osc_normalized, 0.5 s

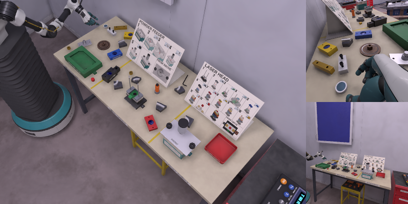R 455 -526 65, 36 -60 -71, -86 -51 0, 30, tips 15 15 125, 15 78 125, 6 44 74, -10 40 66, -21 39 59. Base. Camera -1081 -1391 1503, 53 14 -84, 26 -97 0

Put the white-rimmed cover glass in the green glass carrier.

[-0.013, -0.018, -0.072, 0.006, 0.003, -0.031, 0.36, 0.000, 0.000, 0.000, 0.000, 0.000, 0.000, 0.000, 0.000, 0.000, 0.000, 0.000, 0.000, 0.000, 0.000, 0.000, 0.000, 0.000, 0.000]
